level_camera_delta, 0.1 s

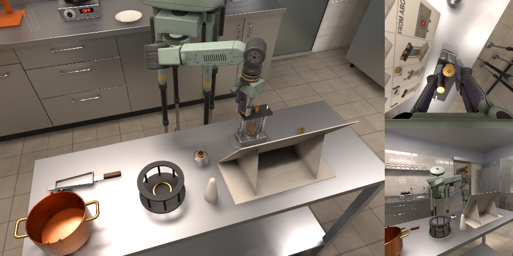R 201 696 775, 0 100 -1, -61 0 80, 24. Base. Camera 886, 0 72 70, 100 0 0

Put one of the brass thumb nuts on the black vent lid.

R500500502500524500515
